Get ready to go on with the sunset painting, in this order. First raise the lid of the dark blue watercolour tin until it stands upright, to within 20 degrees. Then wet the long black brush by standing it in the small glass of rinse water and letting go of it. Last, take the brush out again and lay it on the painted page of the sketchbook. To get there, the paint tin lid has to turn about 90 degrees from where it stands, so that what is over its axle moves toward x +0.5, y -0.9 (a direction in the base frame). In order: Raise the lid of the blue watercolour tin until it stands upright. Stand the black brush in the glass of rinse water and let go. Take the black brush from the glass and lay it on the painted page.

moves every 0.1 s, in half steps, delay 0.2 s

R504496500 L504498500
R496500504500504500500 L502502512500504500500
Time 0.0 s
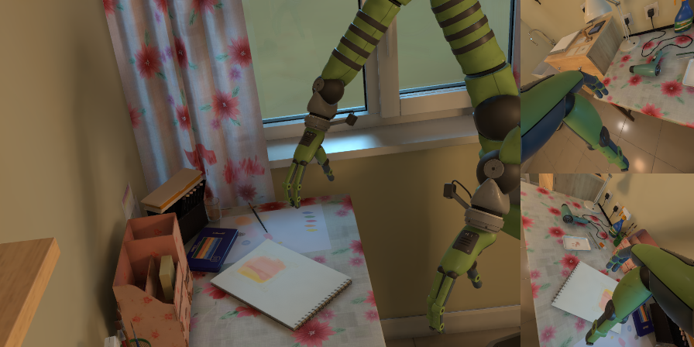C529 R505715601500600500430500429118t515472641i523610644m506610644e587593634 L562709480500600500570500571118t515527641i523390644m506390644e659598504

R486506510500510500500 L502510532500510502500
R468516520500520500500 L499522562500518504500
R450526531500530498500 L497534590498528504500
R434536539500538498500 L495542614498534506500
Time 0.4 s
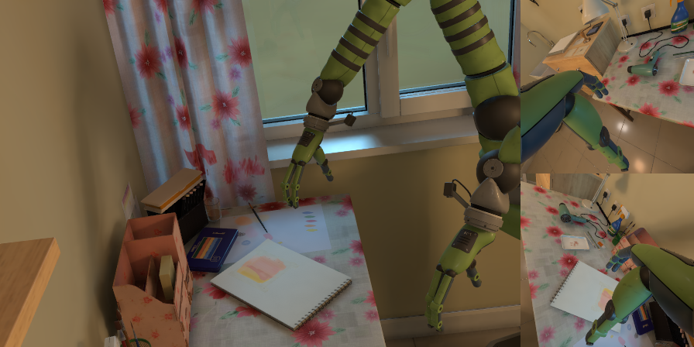C529 R501717603501600500425500433118t515472641i523610644m506610644e585593628 L562712485499600500574501567118t515527641i523390644m506390644e659598505

R427542545502544498500 L496546630498540506500
R423546547502546500500e417540413 L498548638498542506500
R423544549502548500500 L498550640498542506500
R421544549502548500500 L498550640498542506500
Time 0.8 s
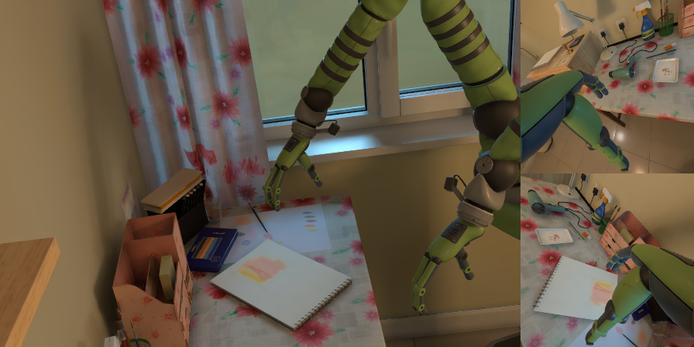C529 R491723609502600500413502450118t515472641i523610644m506610644e573596612 L560718502496600499585504552118t515527641i523390644m506390644e655598515

R421542547500548500500 L498552638500542506500
R421544547500546498500 L498552638500542506500
R421542547500546498500 L496550638500542506500
R419542549502546498500 L496550640500542506500
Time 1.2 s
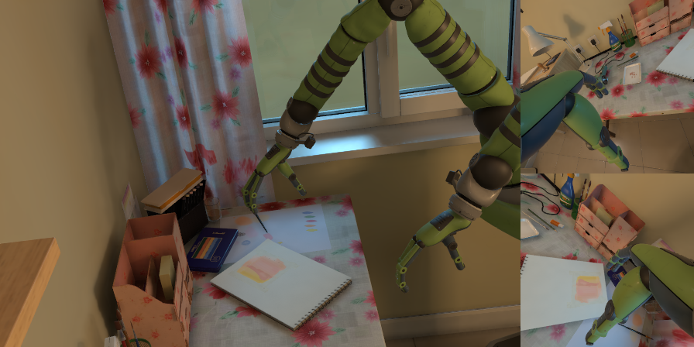C529 R478730617503600500403503474118t515472641i523610644m506610644e561605602 L559727525493600499595507531118t515527641i523390644m506390644e650601522

R419542547502548500500 L496548640500542506500e446540501
R419542549502548500500 L496548638500542508500e444544507
R421544547502548500500 L496548636500542508500
R417546549502546500500 L496544624500538506500
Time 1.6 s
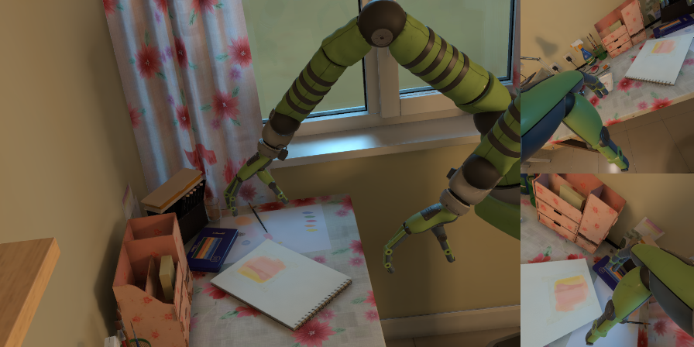C529 R465737624505600499400505500118t515472641i523610644m506610644e549616594 L557735547490600500599510508118t515527641i523390644m506390644e642606522

R411550549502544500500e427616453 L495538610500534506500
R405554547502536500500e426630463 L499530586500526504500
R403560543500524500500e428636481 L499522564500520504500
R408558537500514502500 L501512540
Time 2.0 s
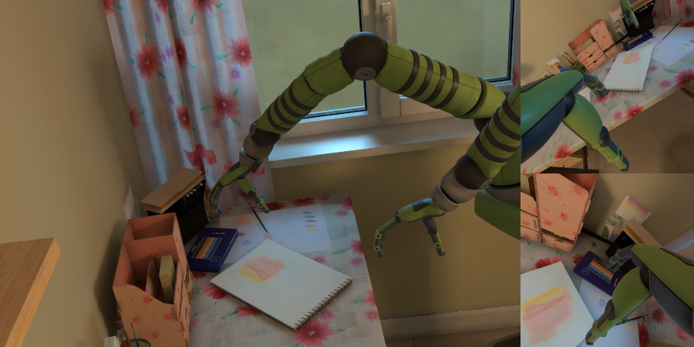C529 R451746632506600498403506524118t515472641i523610644m506610644e538633587 L556742565487599502598513489118t515527641i523390644m506390644e634613524

R420552529
R438540521
R456528515
R472516510
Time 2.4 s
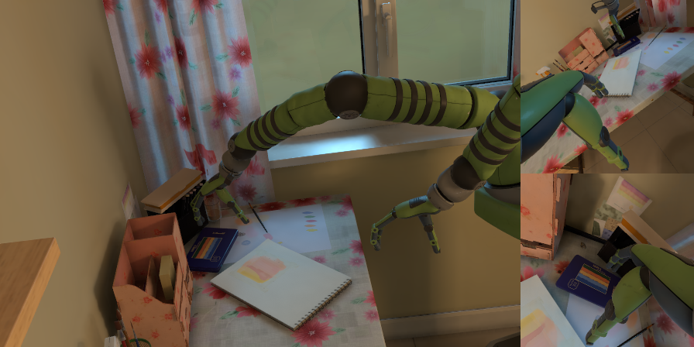C529 R437755637506600498405506530118t515472641i523610644m506610644e529651588 L556743570486599502598514484118t515527641i523390644m506390644e632615525

hold
hold
hold
hold
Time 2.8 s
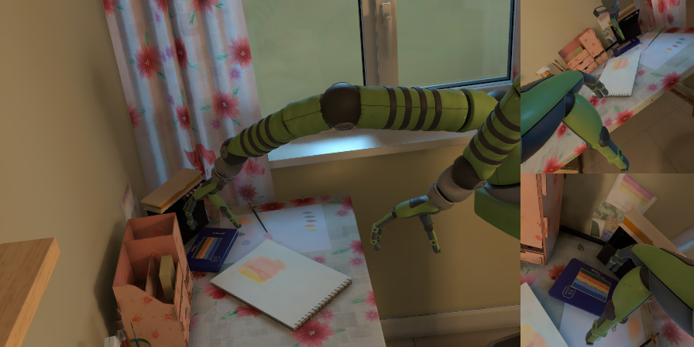C529 R433757639505600498405505530118t515472641i523610644m506610644e527656590 L556743570486599502598514484118t515527641i523390644m506390644e632615525

hold
hold
R504496500 L504498500
R506494500
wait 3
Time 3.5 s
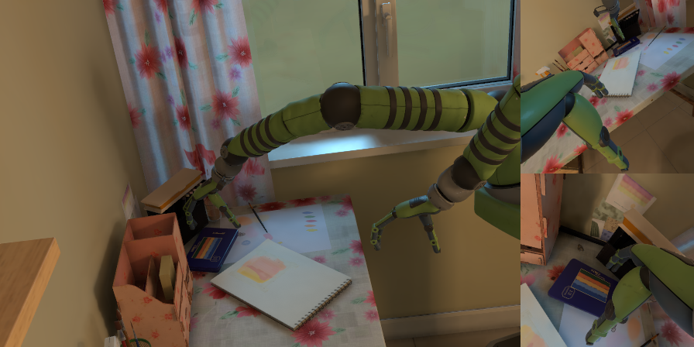C529 R433757639505600498405505530118t515472641i523610644m506610644e527655590 L556743570486599502598514484118t515527641i523390644m506390644e632615525

hold
Lt506497502i500497499m500499500
Lt535475504i501485495m500489500
Lt566436492i503464483m499469496
Lt564401467i503461477m498455489
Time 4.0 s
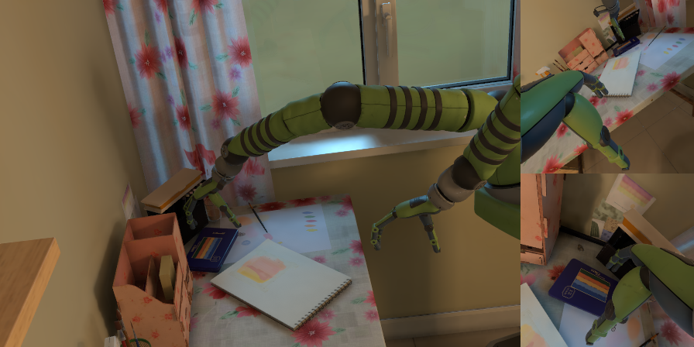C529 R433757639505600498405505530118t515472641i523610644m506610644e527655590 L556743570486599502598514484118t528520644i523384642m506386644e632615525

Lt521389446m498460484
Lt483418455i501488489m499477485
L504498500t473458477i501491492m500487488
Lm500491491
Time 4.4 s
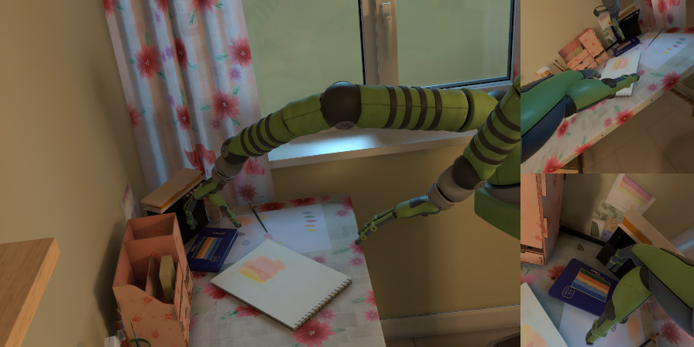C529 R433757639505600498405505530118t515472641i523610644m506610644e527655590 L556743570486599502598514484040t584395593i527345619m504335628e632615525

Lt489493497i500496496m500494494
R498504500
R490516502
R478530504500498500500
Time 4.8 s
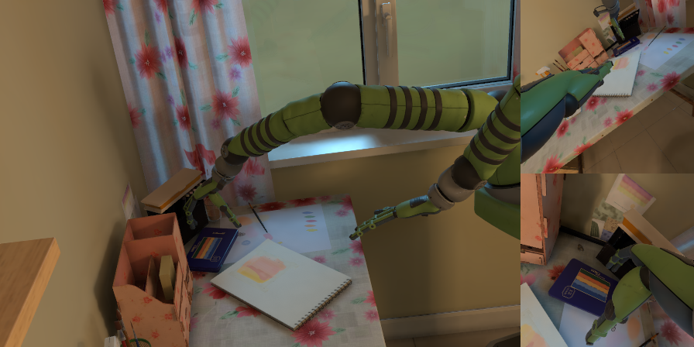C529 R433757639505600498405505530118t515472641i523610644m506610644e527655590 L556743570486599502598514484032t564379585i527338613m504326619e632615525

R470544506
R470552506
R476554506502498500500
R484546502
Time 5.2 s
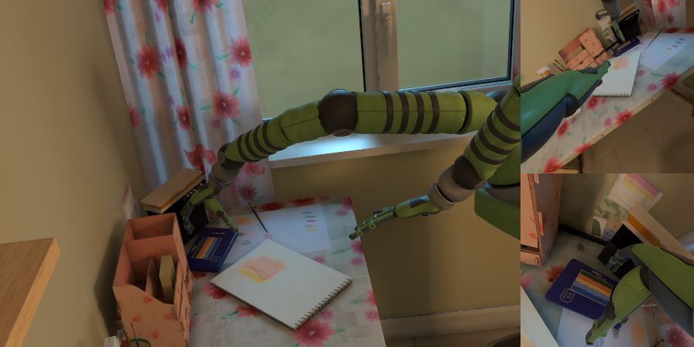C529 R429763640505600498405506530118t515472641i523610644m506610644e524663593 L556743570486599502598514484031t563378585i527338612m504326619e632615525

R494536500
R498524500
hold
R502504500
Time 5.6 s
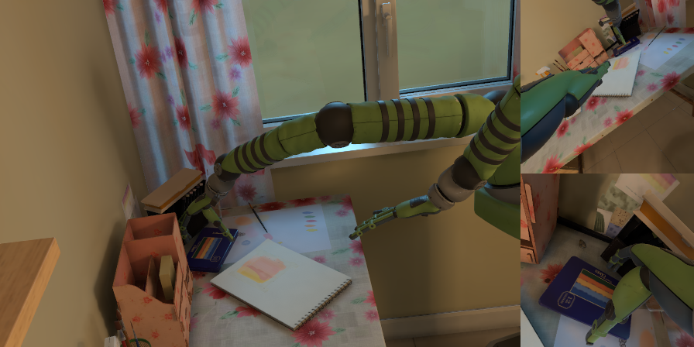C529 R427770640506600499404506529118t515472641i523610644m506610644e523670595 L556743570486599502598514484031t563378585i527338612m504326619e632615525

hold
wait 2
R504502500e496514500
R504506498e498514498
R504510498e496518500
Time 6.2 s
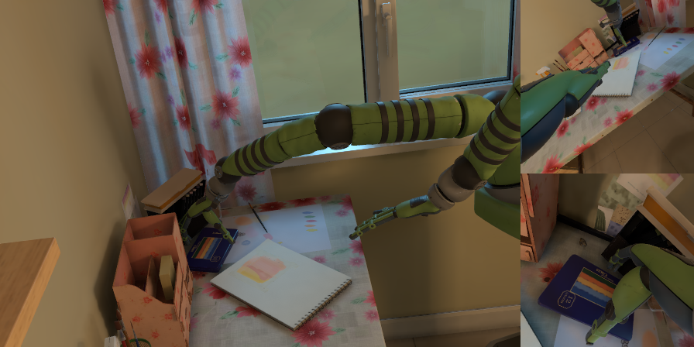C529 R426771640505600499404506529118t515472641i523610644m506610644e523670595 L556743570486599502598514484031t563378585i527338612m504326619e632615525

R502510496e496516502
R504512498e498516500
R504514498
R504514500
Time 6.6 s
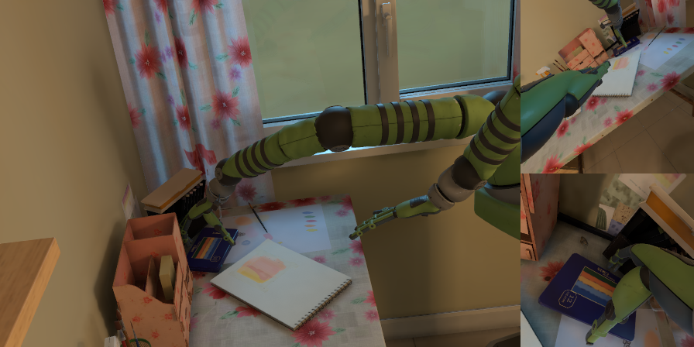C529 R426773640506600499404506529118t515472641i523610644m506610644e523672594 L556743570486599502598514484031t563378585i527338612m504326619e632615525

R502512500
R502512500
R502512500
R504512502
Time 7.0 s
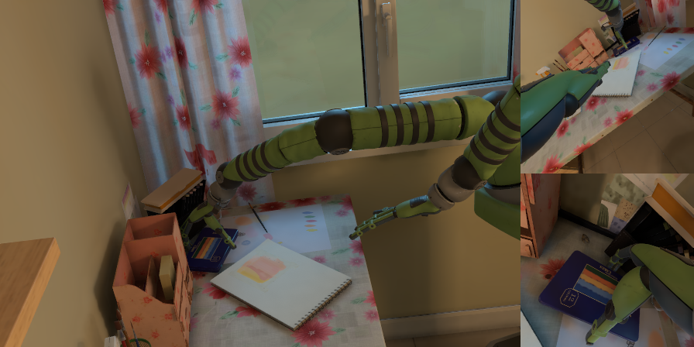C529 R426776639506600499404506529118t515472641i523610644m506610644e522674595 L556743570486599502598514484031t563378585i527338612m504326619e632615525

R504512502
R504496500
hold
hold
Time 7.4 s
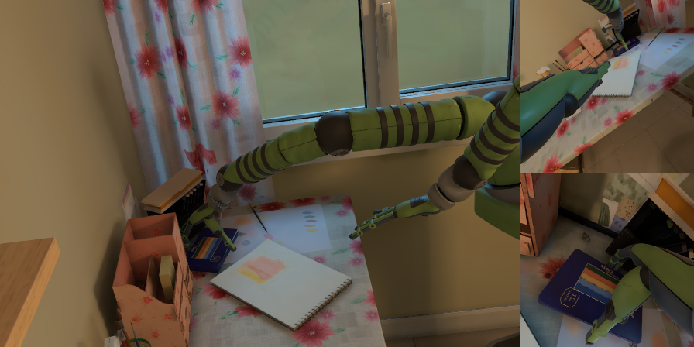C529 R426777639504600499404504529118t515472641i523610644m506609643e522675595 L556743570486599502598514484031t563378585i527338612m504326619e632615525

Rm500501501
hold
hold
Rt500504502i500495500m500495500
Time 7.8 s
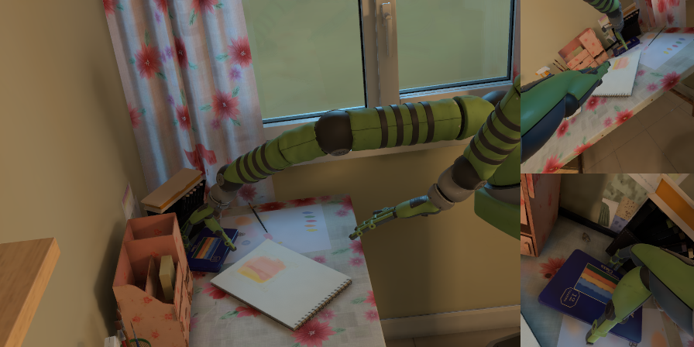C529 R426777639505600499404505529118t515472641i523610644m506610644e522674595 L556743570486599502598514484031t563378585i527338612m504326619e632615525

hold
Ri500495500
Rt500506501i500495500m500495500
Rt500506501i500495500
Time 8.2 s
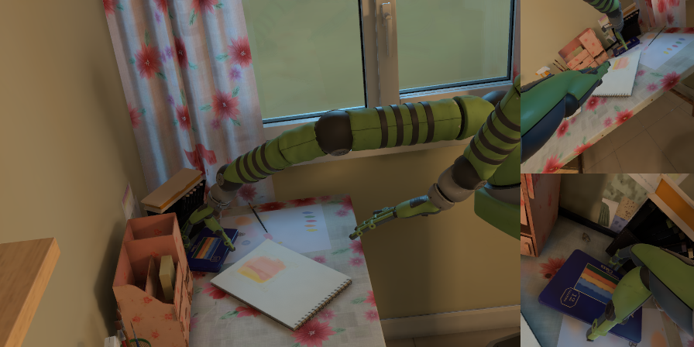C529 R426777639505600499404505529112t515478643i523604644m506605644e522674595 L556743570486599502598514484031t563378585i527338612m504326619e632615525

Rt500502500i500501500m500495500
Rt500506502i500495501m500498500
Rt500514504i499488501m500495500
Rt500522505i499484501m500492500
hold
Ri499484501
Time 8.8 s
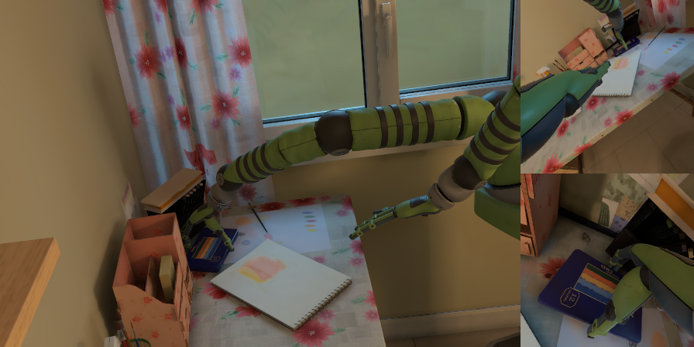C529 R426777639505600499404506529108t515480643i523603644m506604644e522674595 L556743570486599502598514484031t563378585i527338612m504326619e632615525

Rm500492500
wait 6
R504480500 L498514510500502502500
R506462500t502521504 L492532524500504502500
R514446496 L485560542500508504500
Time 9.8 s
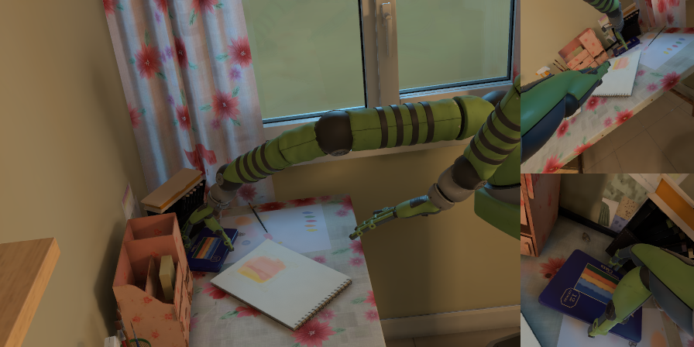C529 R427777639506600499404506529108t514480643i523603644m506604644e522674595 L556743570486599502598514484031t563378585i527338612m504326619e632616525

R528442490 L479580558502510506500e436582521
R550454479 L475598570502512506500e428600527
R570472471 L471606578502512508500e428612535
R582486465 L465608580502512508500e433618541
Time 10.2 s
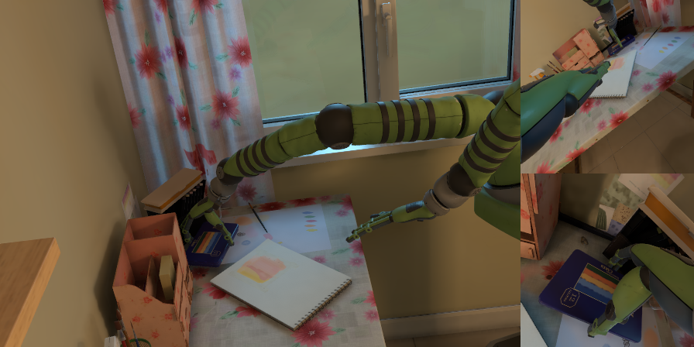C529 R430769638505600499404505529108t515481643i523603644m506604644e524665592 L553755579484599504596516479031t563378585i527338612m504326619e623627528

R588494463e526424478 L459604583502512508500e441620549
R590494463e528428484 L441588587e453612561
R590496463e528434484 L425572589502506506500e467604574
R590496463e528444478 L409556589e479598586
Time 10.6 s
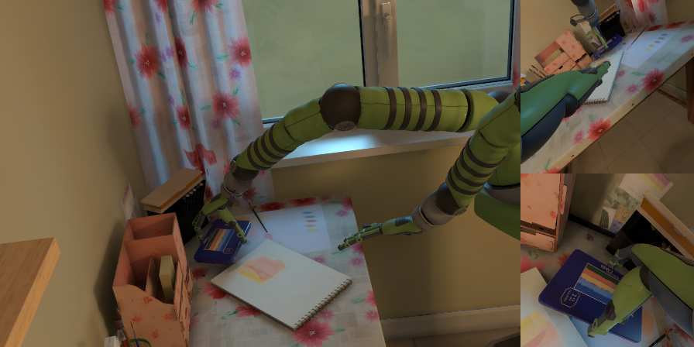C529 R441768633505600499404505529108t515481643i523603644m506604644e529651589 L547770590482598505595519473031t563378585i527338612m504326619e613645536

R590496465 L403546585e489594596
R586496465 L403534577e499586596
R580496467 L407524565
R566498473 L413514553
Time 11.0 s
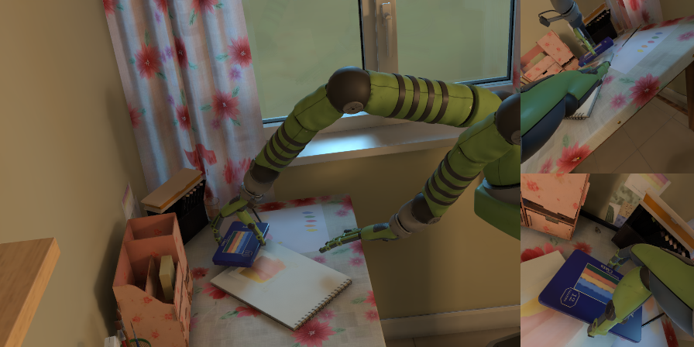C529 R454767628505600499404505529108t515481643i523603644m506604644e533643583 L532780604481598506594520472031t563378585i527338612m504326619e611659550

R550498481 L421506541
R532498490 L436500531
L452496523
R508496498 L472494516
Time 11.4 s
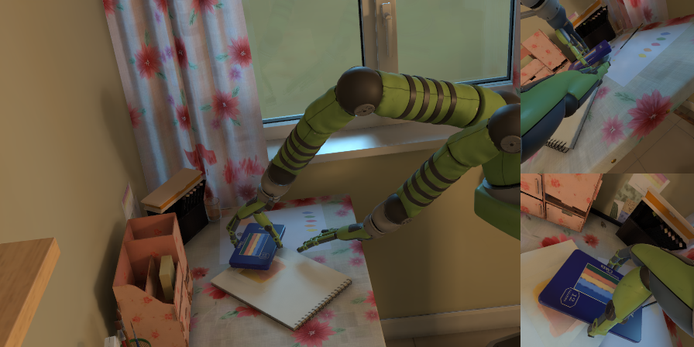C529 R465767624505600499404505529108t515481643i523603644m506604644e537642575 L517783612481598506594520472031t563378585i527338612m504326619e613670563

L486494508
hold
hold
hold
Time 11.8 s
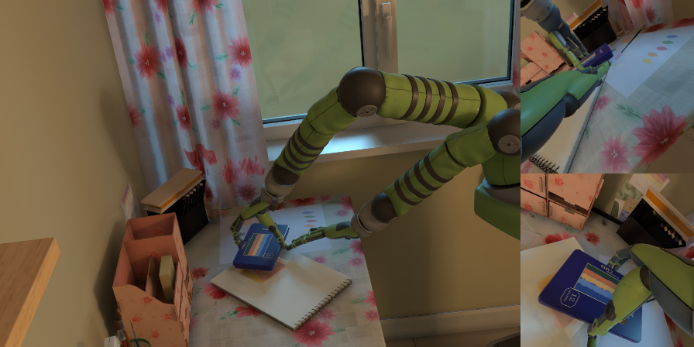C529 R465767623505600499404505529108t515481643i523603644m506604644e537642575 L513783614480598506594521472031t563378585i527338612m504326619e614674567

Rt502519504
Rt502527504i499479501m499489500
Rt502528504i499478501 Le496504492
Rt501529504 Le490506480
Rm500489500 Le486508472
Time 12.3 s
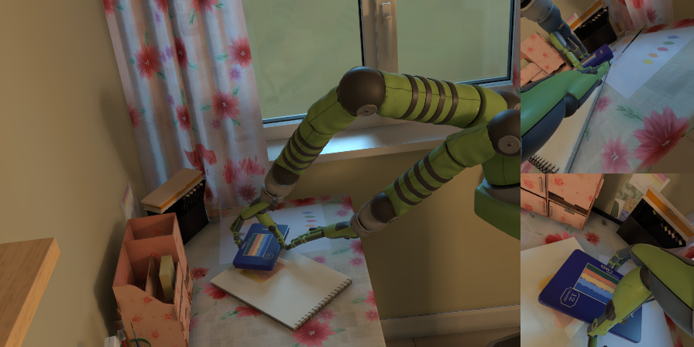C529 R465767623505600499404506529108t516481643i523603644m506604644e537642575 L513783614480598506594521472031t563378585i527338612m504326619e614674567

Le484510464
L504498500e481514458
Le479518450
Le479522448
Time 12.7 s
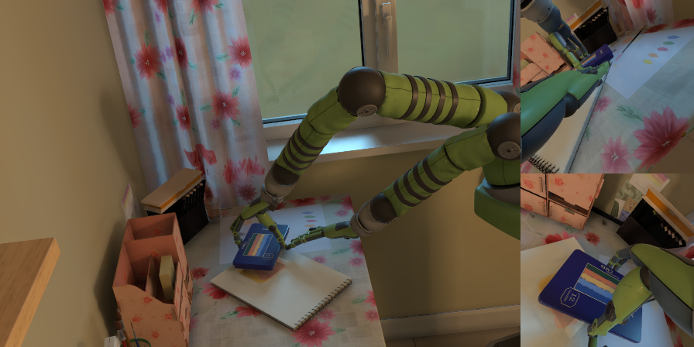C529 R465768623505600499404506529107t515481643i523603644m506603644e537642575 L513783614480598506594521472031t563378585i527338612m504326619e611675562

L502496500e483522452
L494494502e490524472
L488492504
L484494506
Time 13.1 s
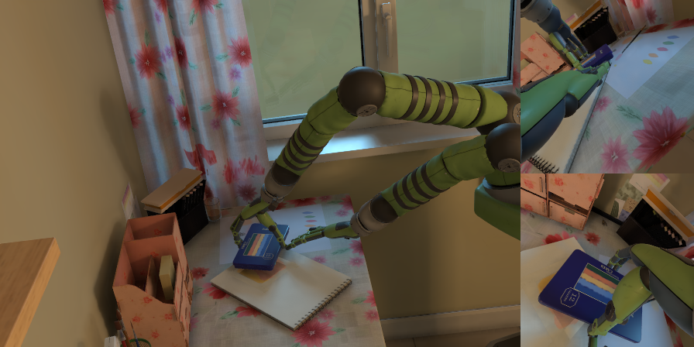C529 R465767623505600499404506529107t515481643i523603644m506603644e537642575 L513783614480598506594521472031t563378585i527338612m504326619e609678554

L482494506
L484496506
L486496504500500500500
R506496500498500496500 L494500502m499496496
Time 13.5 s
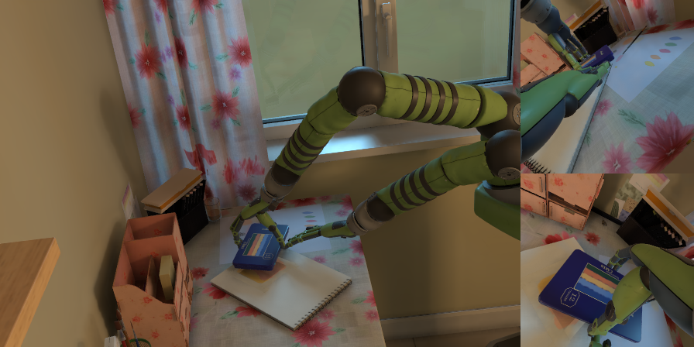C529 R465767623505600499404505529107t515482644i523604644m506605644e537642575 L510782615480598506594521472030t563378585i527338612m505328621e609680555

R508496498498500492500t502525504i498474501m500485500 Lm499495494
R508494498496500490500 L502500498
R506494500496500490500
R506494500496502490500e495472562 Lm499492491
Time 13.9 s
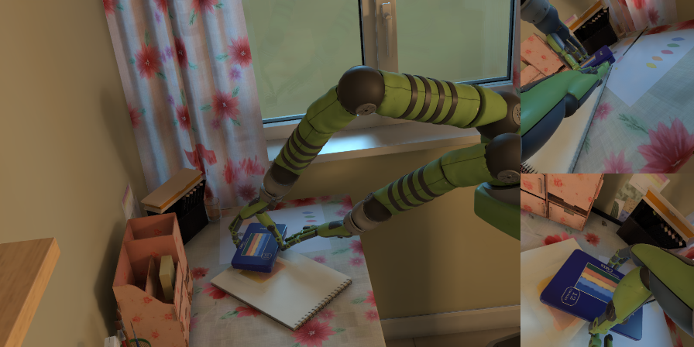C529 R465767623507600498404508529108t515483644i523605644m506606644e537640579 L509783616480598506594521472028t563378585i527338612m504333626e609682556

R504494500498502490500 L502496498m500491490
R504494500498500492500 Lm500490489
Lm500489488
Lm500489488
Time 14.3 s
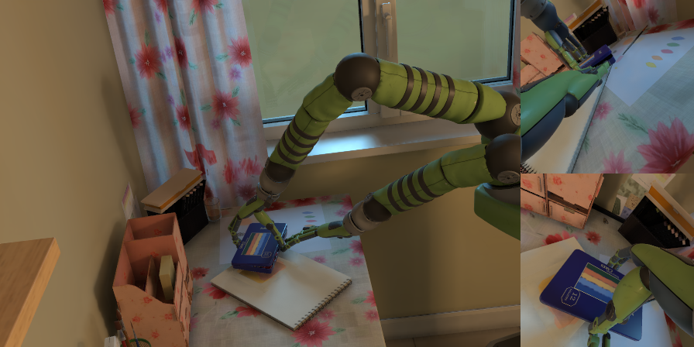C529 R464766623512599497405512529108t515483644i523605644m506606644e536636587 L509783616480598506594521472028t563378585i527338612m504332625e609683556

Lm499489488
Rt503524504m499484500 Lm499489487
Lm499488485
L506494496m500487484
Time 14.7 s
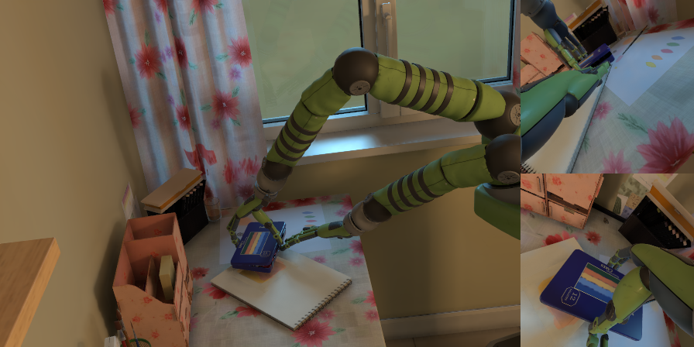C529 R464766624512599497405513528108t515483644i523606644m506606644e536635588 L509783616480598506594521472029t563378585i527338612m504329622e609683556

L512492494m500487483
L518492492
L520492490
R502502502 L530492486
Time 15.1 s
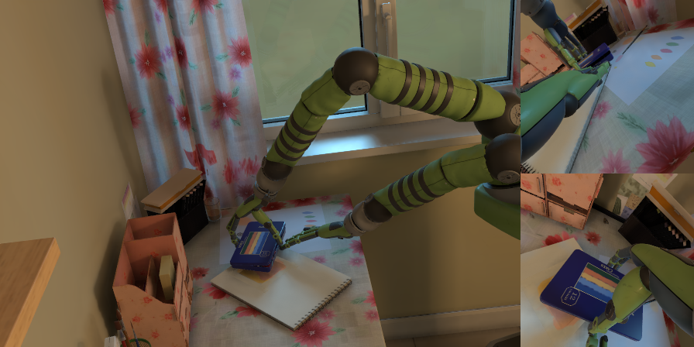C529 R464766624512599497405513528108t515483644i523605644m506606644e536635588 L510783616480598506594521472032t563378585i527338612m504324616e609681556

R484500512 L544490481m500494491
R458500527 L564484465m500495493
R434500539t500528504i499478500m500490500 L583478447m499500500
R419500545 L591468423m500507511e491420394
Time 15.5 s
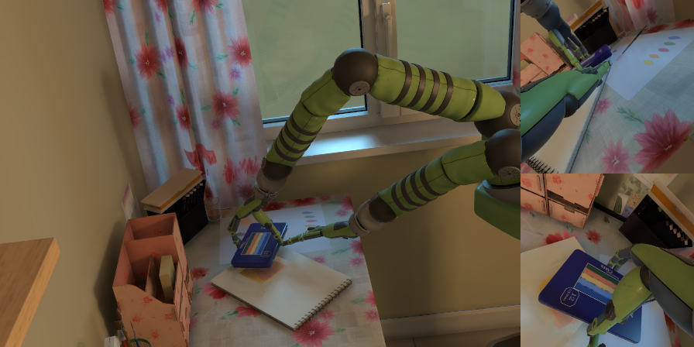C529 R462766625513599496405514528107t517480643i523602644m506602644e535637589 L515782613480598506594521472036t563378585i527338612m504316605e608675551

R411498549 L593460405m500509513e499416382
R409498551 L589454391e506418376
R407498553 L585452385m500501501e514422374
R413500547 L583452381m500498497e520430378
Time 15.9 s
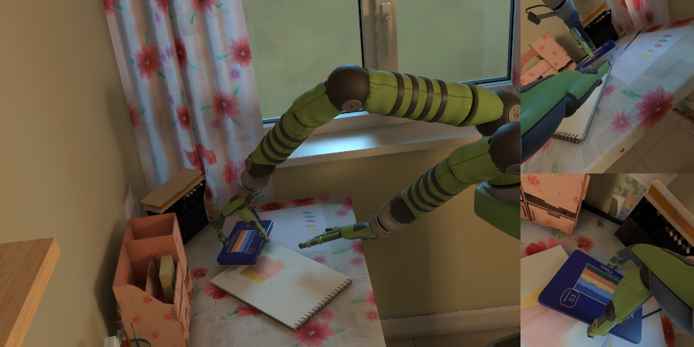C529 R450767631514599496405514528107t515480643i523602644m506603644e529650589 L527778602479598506593522472032t563378585i527338612m504324617e607663532

R419502545 L583452381m500498497e528432380
R434508535 L583452381e537434384
R452514527 L583452381m500498498e545436385
R472522516 L581452381m500498498e551438389
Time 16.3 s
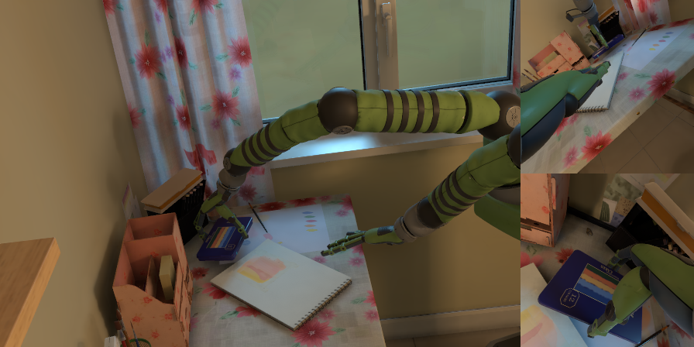C529 R435767639514599496405515528107t515480643i523602644m506603644e524664594 L540770584479598506593522472031t563378585i527338612m504327621e611652512

R484528510 L581454381m500498497e559438389
R494528504 L581452381m500498497e565454381
R498528502 L583454381e576474359
R500520500 L581454383m500498498e586494343
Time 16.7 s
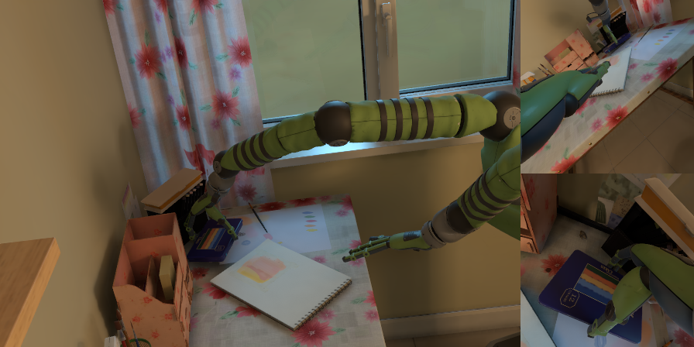C529 R430772642514599496405514529107t515480643i523602644m506603644e522671598 L554762563479598506593522472030t563378585i527338612m504327621e620642493

L579454383m500498498e598510339
L573456393m500498497e602516353
R504498500 L565462407m500498497e598520373
L551470427e585518403
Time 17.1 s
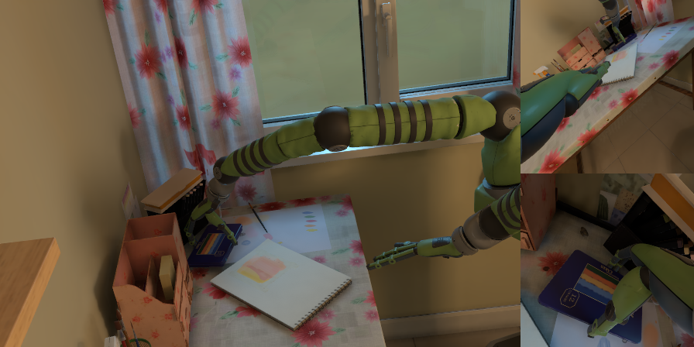C529 R430775642514599496405514529107t515480643i523602644m506603644e522673599 L565755547480598506594521472031t563378585i527338612m504326619e635642468

L537478448m500498498e563514433
L524486466e541508459
L514492482m500498497
Lm500498497
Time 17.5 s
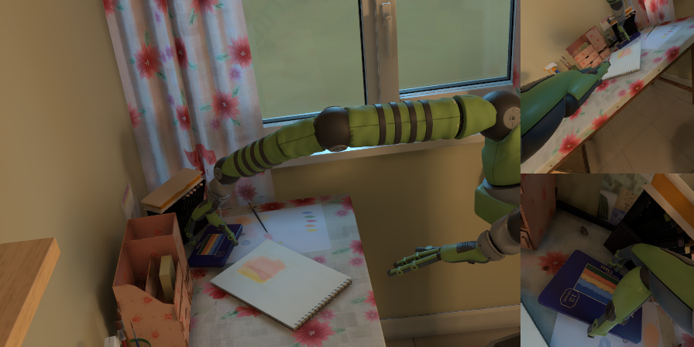C529 R430775642513599496405514529107t515480643i523602644m506603644e522674599 L573751535480598506594521472031t563378585i527338612m504326620e647645455

Lm500500499
Lm500501501
hold
Rt500520504i499485501m500493500
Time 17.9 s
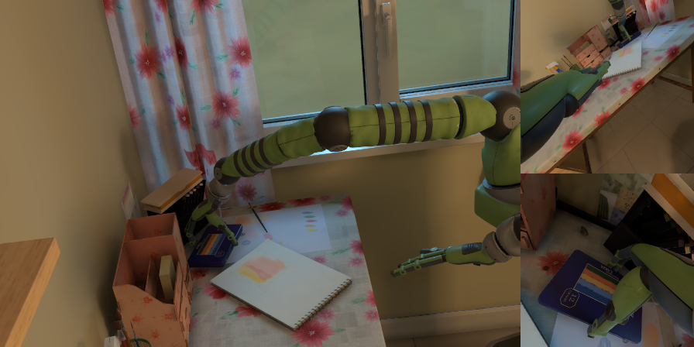C529 R430775642513599496405514528107t515480643i523602644m506603644e522673599 L574750533480598506594521472031t563378585i527338612m504326618e648645454

Rt500506501i500496500m500498500
Rt500499500i500501500m500501500
Rt500499500i500501500m500501500
Ri500501500m500502500
Rt500498500i500502500m500503500
Rt500494498i500506500m500505500
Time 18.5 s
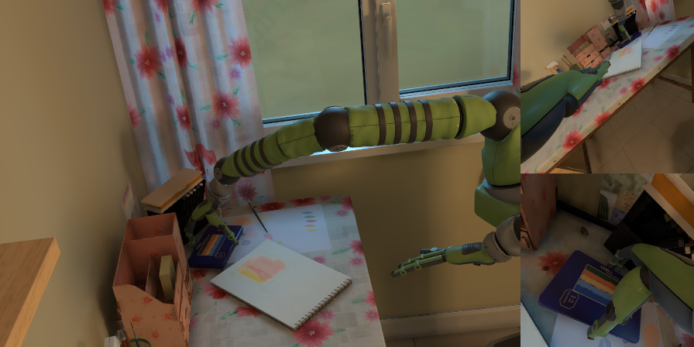C529 R430775642513599496405514528110t515479643i523603644m506604644e522673599 L574750533480598506594521472031t563378585i527338612m504326619e648645454

Rm500504500
Rm500503500
Ri500501500
hold
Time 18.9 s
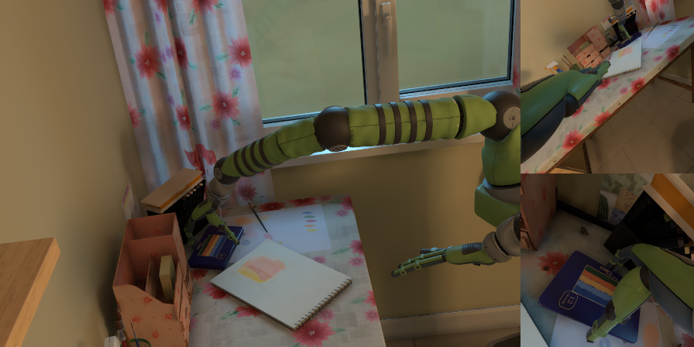C529 R430775642513599496405514528118t515473641i523609644m506609644e522673599 L574750533480598506594521472031t563378585i527338612m504326619e648645454

Ri500501500m501502499
hold
hold
Rm500499500
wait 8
R502498502e502492512
Re500482528
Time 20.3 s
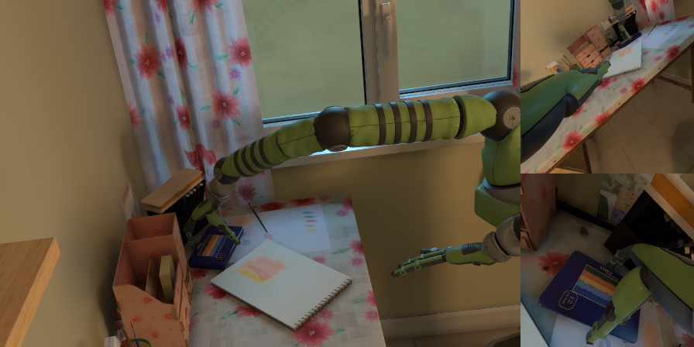C529 R430775642513599496405514528118t515473641i523610644m507610643e522673599 L574750533480598506594521472031t563378585i527338612m504326619e648645454

Re500476536
Re502474538
Re502478536
Re502480536
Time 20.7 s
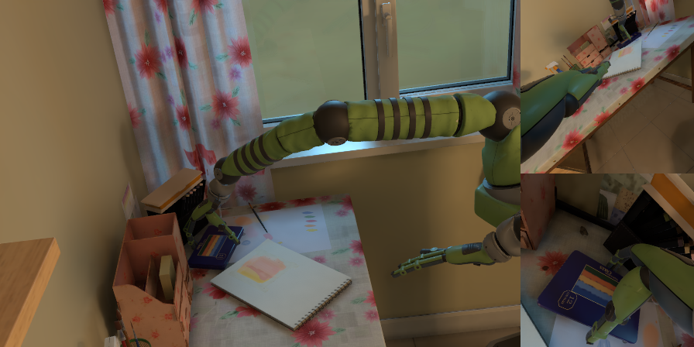C529 R430775642513599496405514529118t515473641i523610644m507610643e522670603 L574750533480598506594521472031t563378585i527338612m504326619e648645454

Rm499501501e502484534
R504494500500500502500e504478534
R504490500502502510500e506466532
R508484500504500518500
